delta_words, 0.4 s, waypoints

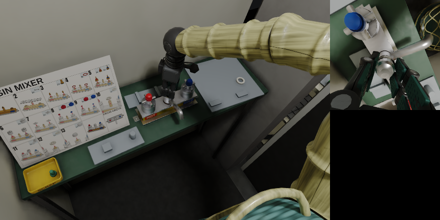R 78 710 552, 0 100 0, -31 0 -95, 32. Base. Camera 832, 7 84 54, 100 -8 0

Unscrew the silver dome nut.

R up 1 near 1 ccw 48 close 10 B500500500
